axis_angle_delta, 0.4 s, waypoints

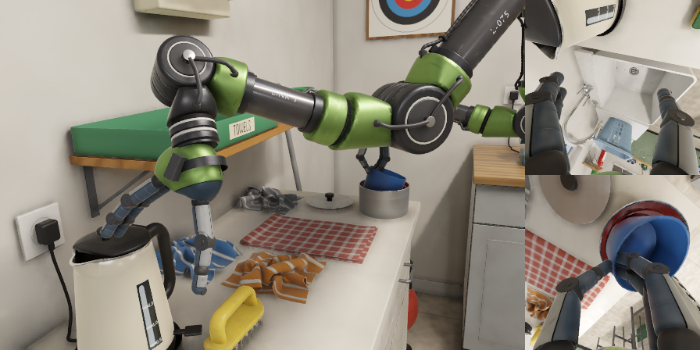R 453 -199 140, 11 5 -99, -78 -61 -12, 0, tips 0 -7 144, 12 9 146, -12 8 146. L 532 686 250, 33 34 -88, -94 6 -33, 126, tips 0 75 145, 12 -74 147, -12 -74 147. Base. Camera 176 1068 482, 44 -86 -26, -89 -44 -5

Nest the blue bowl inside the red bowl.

right position: 0.5 0.7 -1.3; rotation: -0.50 0.83 0.27 11.0; gripper: 0.0; thumb: 0.0 2.4 -1.4; index: 0.0 -2.2 -1.1; middle: 0.0 -2.2 -1.1
left position: 0.0 0.0 0.0; rotation: 0.39 -0.92 -0.01 0.1
base: 0.0 0.0 0.0
